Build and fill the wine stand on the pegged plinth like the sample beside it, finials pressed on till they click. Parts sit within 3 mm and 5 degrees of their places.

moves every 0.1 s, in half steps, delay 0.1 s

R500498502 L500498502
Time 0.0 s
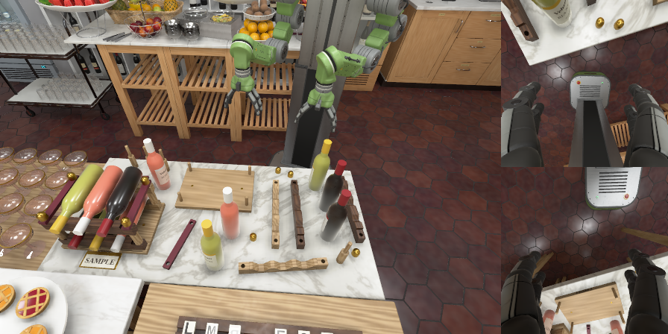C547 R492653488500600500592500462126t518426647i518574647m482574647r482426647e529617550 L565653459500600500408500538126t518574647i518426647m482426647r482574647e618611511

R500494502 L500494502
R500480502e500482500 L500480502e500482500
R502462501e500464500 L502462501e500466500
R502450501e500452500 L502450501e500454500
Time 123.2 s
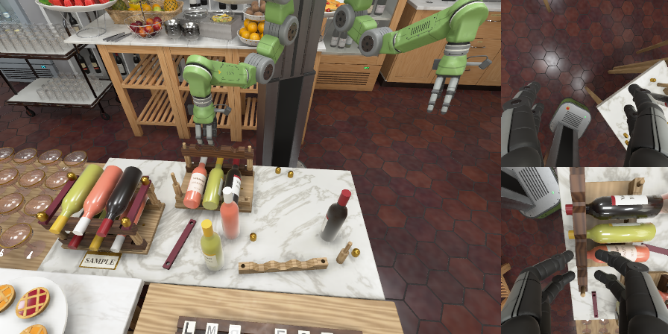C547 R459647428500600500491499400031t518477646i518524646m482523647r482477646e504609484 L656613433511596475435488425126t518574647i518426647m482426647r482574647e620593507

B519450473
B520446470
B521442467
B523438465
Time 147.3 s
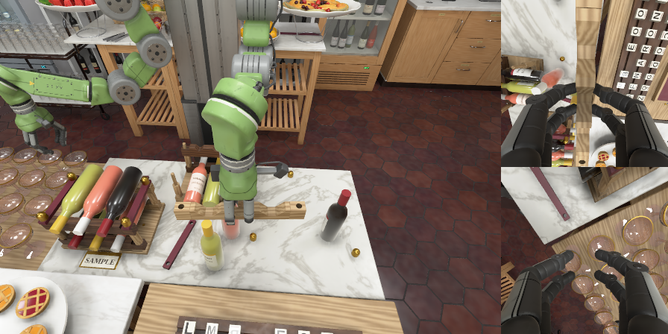C547 R324648421500600500451500413031t518477646i518524646m482523647r482477646e390609453 L490612328500600500501500400017t518517645i518484645m482483645r482516645e498572401

L393502525499504502500e456504507
L405512549499504502500
L433522577
L461532597500502500500
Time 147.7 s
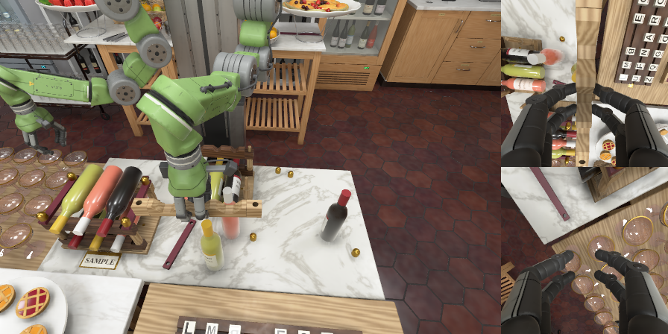C547 R324648421500600500451500413031t518477646i518524646m482523647r482477646e390609453 L467613332500600500499500400017t518517645i518484645m482483645r482516645e489573403

L486538607500504502500
L503540611e522552587
L512542611502502501500
L511544609502502500500
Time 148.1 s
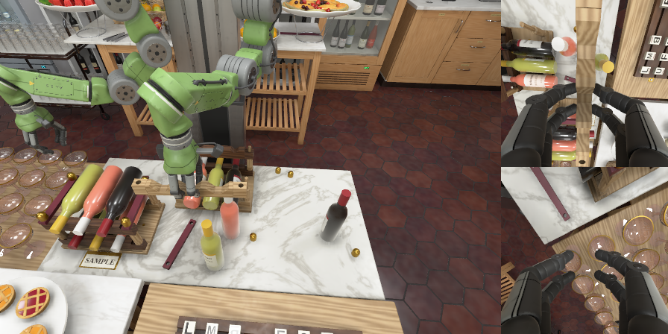C547 R324648421500600500451500413031t518477646i518524646m482523647r482477646e390609453 L461621352500600499497499400017t518517645i518484645m482483645r482516645e491582421

L509544609502504500500
L509546609
L510554605
L510562596504502499500
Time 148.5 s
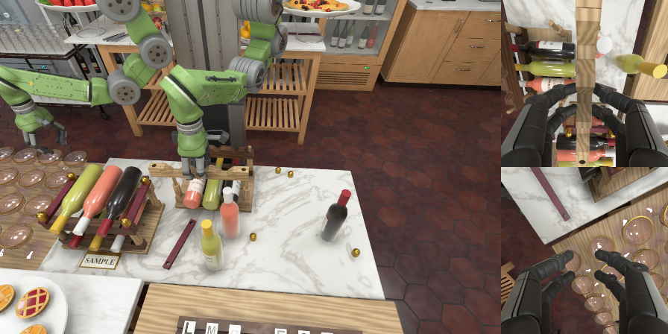C547 R324648421500600500451500413031t518477646i518524646m482523647r482477646e390609453 L463630374500600499495499400017t518517645i518484645m482483645r482516645e497592440

L509566574
L507564552502502500500
L505552528
L503538514
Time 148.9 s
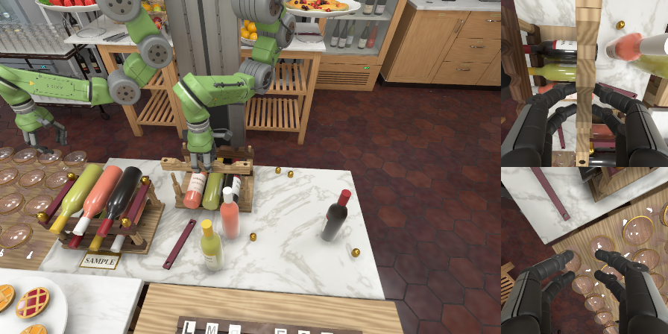C547 R324647421500600500451500413031t518477646i518524646m482523647r482477646e390609453 L464643390500600500494500400017t518517645i518484645m482483645r482516645e504600452

L501520504
hold
hold
hold
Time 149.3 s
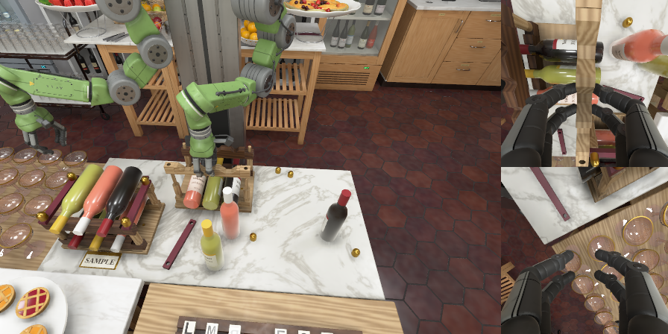C547 R324648421500600500451500413031t518477646i518524646m482523647r482477646e390609453 L464648391500600500493500400017t518517645i518484645m482483645r482516645e505603454

hold
hold
L504500501
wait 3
L501506504500502500500
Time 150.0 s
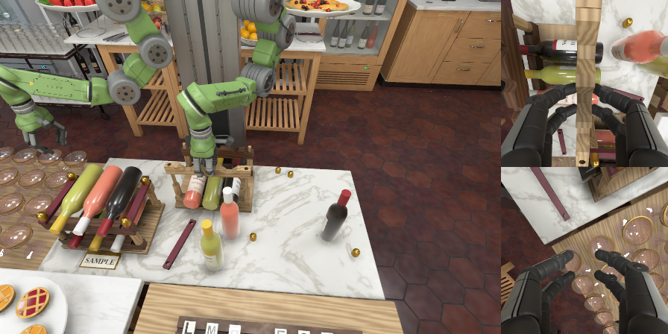C547 R324648421500600500451500413031t518477646i518524646m482523647r482477646e390609453 L464648391500600500493500400017t518517645i518484645m482483645r482516645e505604454

L501512504
L501512504
L501508504
L502506501
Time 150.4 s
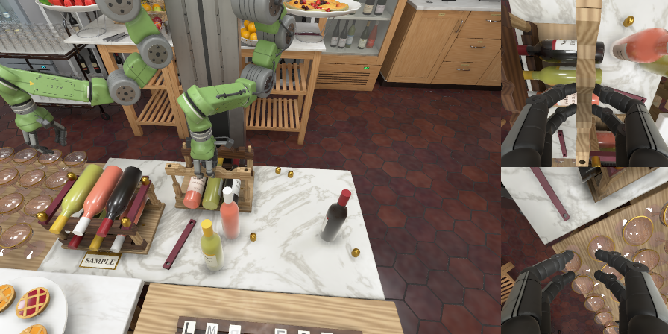C547 R324648421500600500451500413031t518477646i518524646m482523647r482477646e390609453 L464650392500600500493500400017t518517645i518484645m482483645r482516645e505604454

L502506501
L502506501
L502508501
L502508501
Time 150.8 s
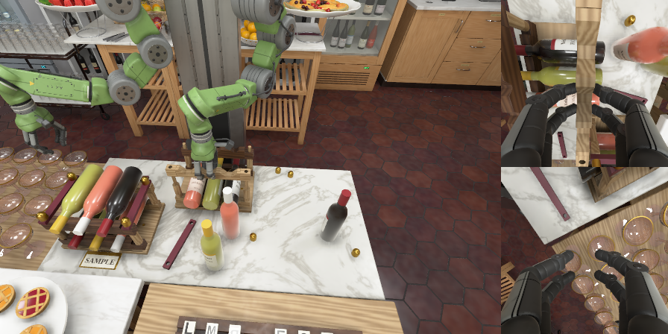C547 R324648421500600500451500413031t518477646i518524646m482523647r482477646e390609453 L464652392500600500493500400017t518517645i518484645m482483645r482516645e506605455

L500508502
hold
hold
hold
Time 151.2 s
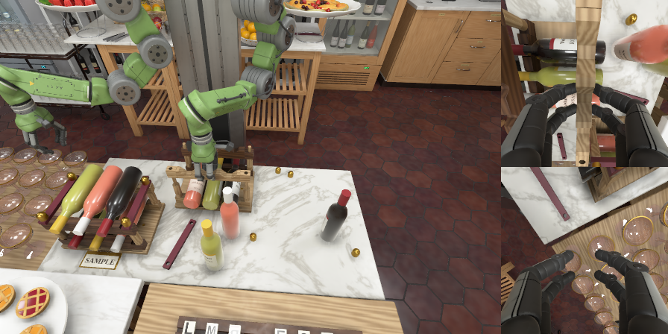C547 R324648421500600500451500413031t518477646i518524646m482523647r482477646e390609453 L464654392500600500493500400017t518517645i518484645m482483645r482516645e506606455

L502512501
L502528501
L503536503
L502534501
L502532501
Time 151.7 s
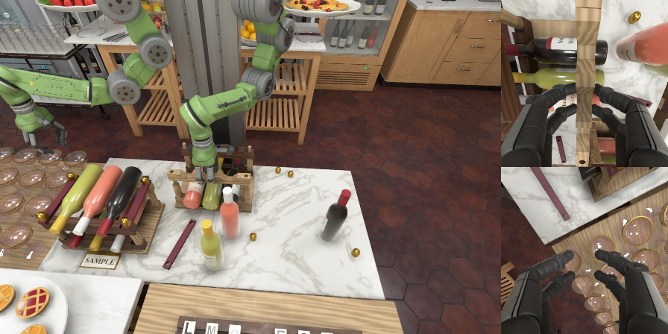C547 R324648421500600500451500413031t518477646i518524646m482523647r482477646e390609453 L464658392500600500493500400017t518517645i518484645m482483645r482516645e506608455

L502532501
L502524501
L502516501
L502508501
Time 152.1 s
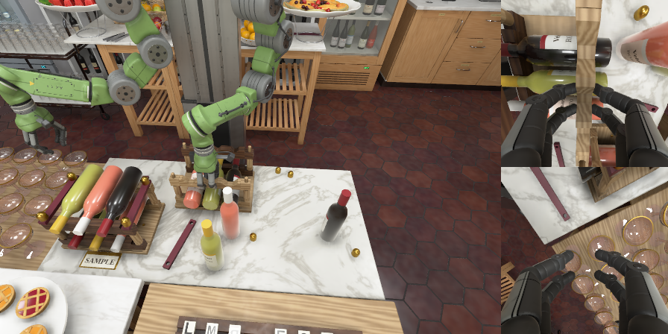C547 R324648421500600500451500413031t518477646i518524646m482523647r482477646e390609453 L464665392500600500493500400017t518517645i518484645m482483645r482516645e506611456

hold
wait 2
L502502501t500478489i500533482m500534481r500467481
L502500501t500492498i500512496m500513496r500487496
Lt500501500i500500501m500500501r500500501
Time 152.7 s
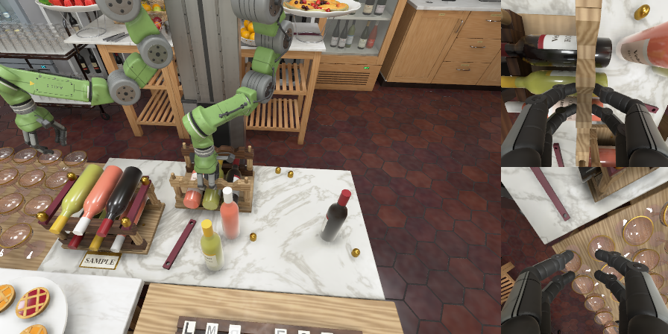C547 R324648421500600500451500413031t518477646i518524646m482523647r482477646e390609453 L464665392500600500493500400017t518517645i518483645m482483645r482516645e506611456

Lt500501500i500499500m500499500r500501500
L503502503t500501499i500499499m500499499r500501499
Lt500502499i500499499m500499499r500501499
L502498501i500499500m500499500r500501500
